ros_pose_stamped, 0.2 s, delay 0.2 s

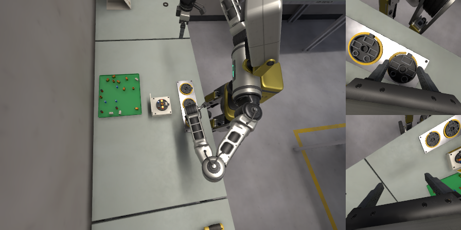R 392 -248 299, 0 0 -100, 0 100 0, 110. L 236 182 49, -27 -16 -95, -50 87 0, 74. Base. Camera 423 519 953, -6 -35 -93, -99 -12 10
right_pose: {position: {x: 0.3919, y: -0.2475, z: 0.2991}, orientation: {x: 0.001, y: 1.000, z: 0.001, w: 0.000}}
right_gripper: {position: 0.1100}
left_pose: {position: {x: 0.2355, y: 0.1823, z: 0.0489}, orientation: {x: 0.255, y: -0.954, z: 0.041, w: 0.152}}
left_gripper: {position: 0.0739}
base: {forward: 0.0000, left: 0.0000, turn_left: 0.000}

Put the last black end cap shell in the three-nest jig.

right_pose: {position: {x: 0.3921, y: -0.2477, z: 0.2989}, orientation: {x: 0.001, y: 1.000, z: 0.001, w: 0.000}}
left_pose: {position: {x: 0.2354, y: 0.1822, z: 0.0335}, orientation: {x: 0.255, y: -0.954, z: 0.040, w: 0.152}}
left_gripper: {position: 0.0639}
